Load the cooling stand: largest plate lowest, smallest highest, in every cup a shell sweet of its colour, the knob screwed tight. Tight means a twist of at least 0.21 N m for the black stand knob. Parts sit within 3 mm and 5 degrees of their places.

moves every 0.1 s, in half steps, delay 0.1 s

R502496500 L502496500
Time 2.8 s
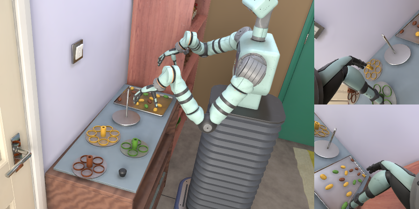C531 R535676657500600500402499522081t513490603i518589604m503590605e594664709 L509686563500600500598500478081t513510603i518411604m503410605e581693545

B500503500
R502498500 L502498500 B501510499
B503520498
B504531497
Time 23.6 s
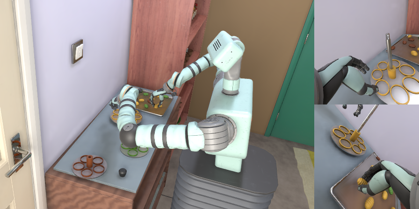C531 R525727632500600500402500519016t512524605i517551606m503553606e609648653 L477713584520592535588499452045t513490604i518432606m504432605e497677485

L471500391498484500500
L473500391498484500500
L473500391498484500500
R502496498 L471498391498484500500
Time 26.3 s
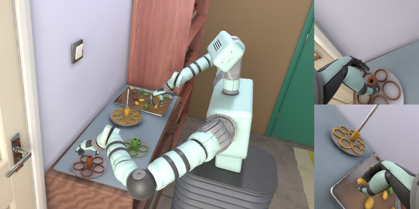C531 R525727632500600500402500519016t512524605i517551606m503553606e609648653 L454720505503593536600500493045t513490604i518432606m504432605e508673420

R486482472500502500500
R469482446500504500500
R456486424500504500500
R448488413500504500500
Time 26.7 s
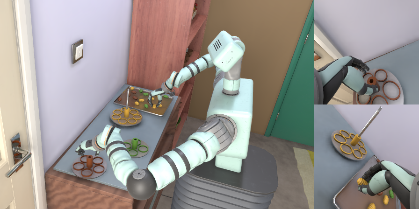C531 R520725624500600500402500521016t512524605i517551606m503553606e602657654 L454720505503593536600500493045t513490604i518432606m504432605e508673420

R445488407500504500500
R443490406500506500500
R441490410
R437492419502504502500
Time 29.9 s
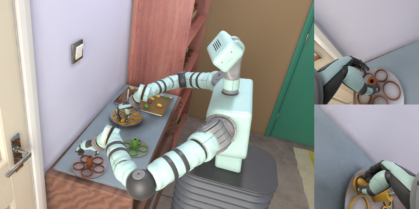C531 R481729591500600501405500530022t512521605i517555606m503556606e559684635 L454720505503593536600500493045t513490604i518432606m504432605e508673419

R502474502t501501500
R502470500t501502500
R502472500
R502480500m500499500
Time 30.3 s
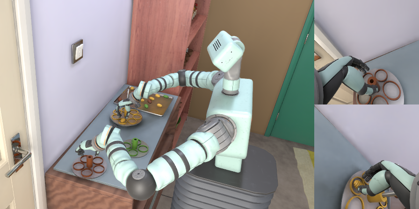C531 R481724591500600501405500530021t512522605i517555606m503556606e558681636 L454720505503593536600500493045t513490604i518432606m504432605e508673419

R502488500
hold
hold
hold
R528498496500508500500t500496500i500505500m500505500
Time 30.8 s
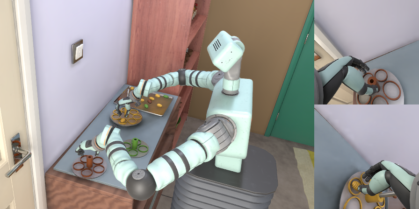C531 R481722591500600501405500530020t513523605i517555606m503555606e558680636 L454720505503593536600500493045t513490604i518432606m504432605e508673419

R556498495500516500500t500492500i500508500m500509500
R578496504500524500500
R588498521500530498500
R577498553500532498500
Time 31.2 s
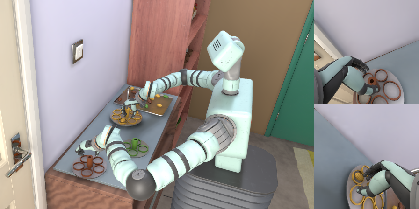C531 R493722591500600500410500543034t512516605i517562606m503563606e564680640 L454720504503593536600500493045t513490604i518432606m504432605e508673419

R555498582500532500500
R533500598500532500500
R518502604502530498500
R508502606502530498500
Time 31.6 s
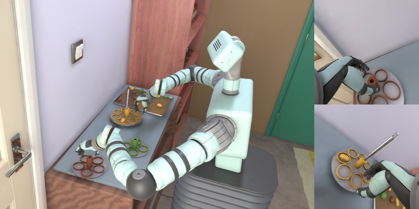C531 R504723609500600500422500563036t512515605i517563606m503564606e577675648 L454720505503593536600500493045t513490604i518432606m504432605e508673419

R502502607500530500500
R500500607500530500500
R500500605502530500500
R500502603502530500500
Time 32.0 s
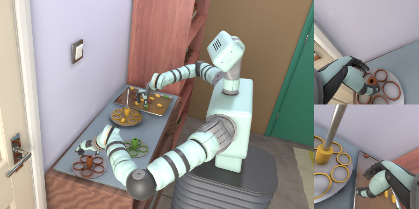C531 R504724630500600499436501577036t512515605i517563606m503564606e584671651 L454720505503593536600500493045t513490604i518432606m504432605e508673419

R499506599502528502500
R500510581502522502500e502494502
R501512557502516500500
R501512530500510500500
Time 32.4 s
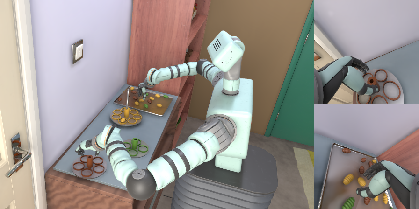C531 R504726651500600500453500588036t512515605i517563606m503564606e586669652 L454720505503593536600500493045t513490604i518432606m504432605e508673419

R502510512
R503504504
hold
hold
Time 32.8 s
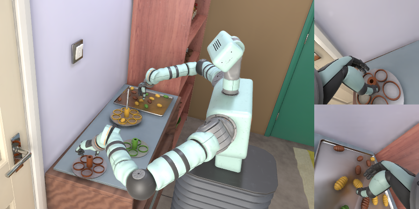C531 R504728656501600500457501590036t512515605i517563606m503564606e586669652 L454720505503593536600500493045t513490604i518432606m504432605e508673419

hold
hold
R499496496
hold
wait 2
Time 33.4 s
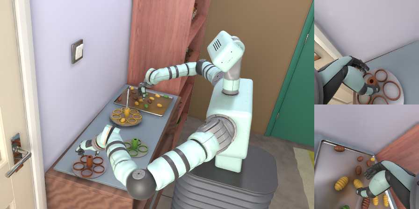C531 R504728656500600500457500590036t512515605i517563606m503564606e586670652 L454720505503593536600500493045t513490604i518432606m504432605e508673419

R500510498t500507500i500494500m500494500
R500522498
R500524498t500507500i500493500m500494500
R500518498t500506500i500493500m500494500
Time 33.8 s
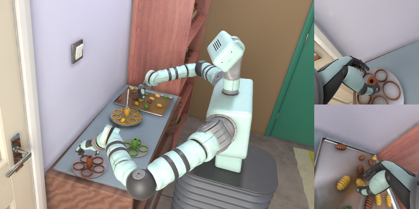C531 R503732655500600500457501590024t513521605i517558606m503559606e585672651 L454720505503593536600500493045t513490604i518432606m504432605e508673419

R502508500502498502500t500505500i500493500m500494500
Rt500505500i500493500m500494500
R502498498500500500500t500500499i500498499
R502498498t500505498i500495498m500498499
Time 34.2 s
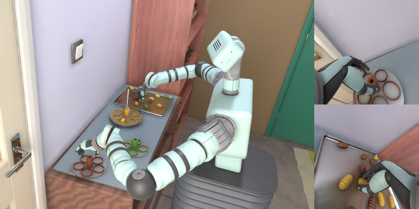C531 R503734655500600501456499590017t513524605i518553606m503554606e585673651 L454720505503593536600500493045t513490604i518432606m504432605e508673419

R502492500t501509497i500494497
R502484500i500495499
R502470498
R502460498m500498499
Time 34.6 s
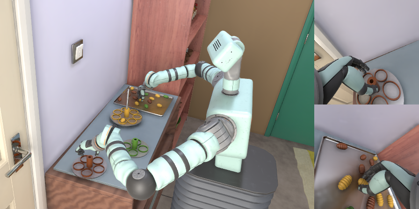C531 R503732655500600500457500590016t513524604i518552606m503554606e585672651 L454720505503593536600500493045t513490604i518432606m504432605e508673419

R502470500
hold
hold
hold
R502496498
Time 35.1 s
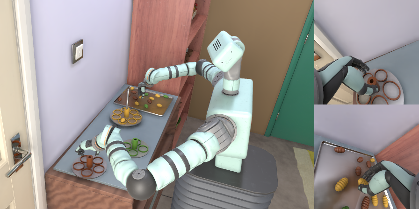C531 R503727655500600500457500590016t513525604i518552606m503554606e586670651 L454720505503593536600500493045t513490604i518432606m504432605e508673419

R501494496
R502490486500498500500
R501484469
R501482441500496500500
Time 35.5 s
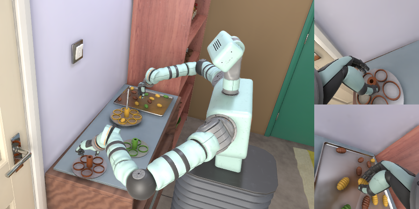C531 R503726652500600500456500590016t513525604i518552606m503554606e585669651 L454720505503593536600500493045t513490604i518432606m504432605e508673419

R499486415500492500500
R498488399500492500500
R498490393500492500500
R498492393500490500500
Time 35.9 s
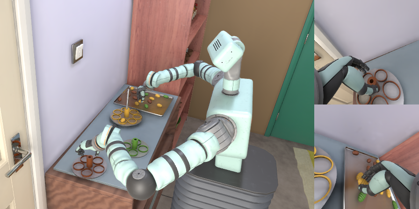C531 R502724634500600500451499587016t513525604i518552606m503554606e581671650 L454720505503593536600500493045t513490604i518432606m504432605e508673419

R500492393500490498500
R498492393500492498500
R496492393500492500500
R488492397498492500500
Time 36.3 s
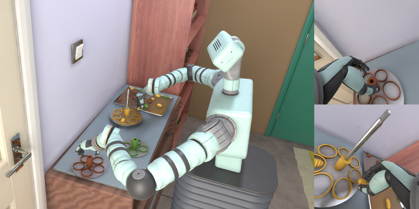C531 R501723611500600501446499584016t513525604i518552606m503554606e570676645 L454720505503593536600500493045t513490604i518432606m504432605e508673419

R479492406
R463494421
R445496436500504500500
R427496461500512500500
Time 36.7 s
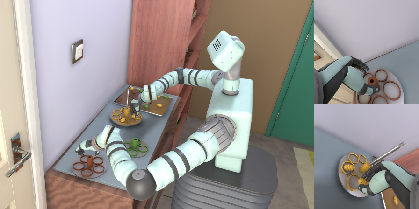C531 R494722592500600500444500583016t513525604i518552606m503554606e554678634 L454720505503593536600500493045t513490604i518432606m504432605e508673419

R417496489498518500500t501507499i499494498
R421500526498522500500
R430506555500524502500
R452520554500518502500
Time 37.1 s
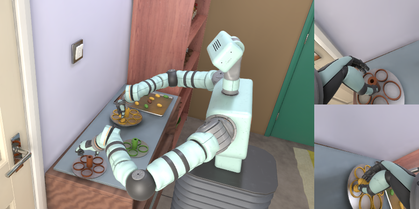C531 R475723594501600500458500591016t513524605i517552606m503554605e541678622 L454720504503593536600500493045t513490604i518432606m504432605e508673419

R474530539499512504500
R489528522
R498518510500502502500
R503508504
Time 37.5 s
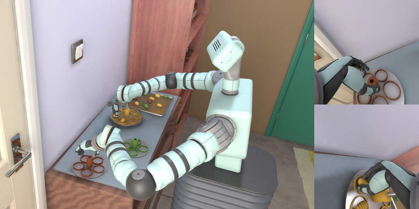C531 R471729599500600500463500593016t513524605i517552606m503554605e541680620 L454720505503593536600500493045t513490604i518432606m504432605e508673419

hold
hold
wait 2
R502496502
R505496503
